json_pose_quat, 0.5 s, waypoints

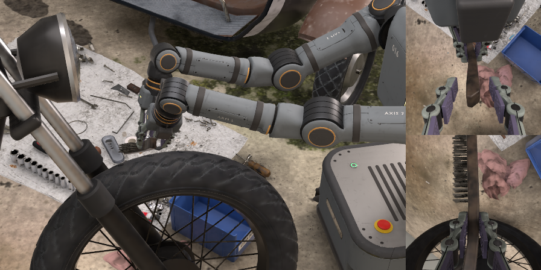R 726 -136 413, 31 30 -90, -94 -6 -34, 14. L 710 -75 468, 23 -41 -89, -97 3 -26, 45. Camera 784 1182 1576, -12 -74 -66, -99 17 -1
{"right": {"position": [0.726, -0.136, 0.413], "rotation": [0.220, -0.726, 0.651, -0.014], "gripper": 0.014}, "left": {"position": [0.710, -0.075, 0.468], "rotation": [0.056, 0.657, -0.715, 0.232], "gripper": 0.045}}

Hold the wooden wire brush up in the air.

{"right": {"gripper": 0.000}, "left": {"position": [0.711, -0.075, 0.468], "gripper": 0.005}}
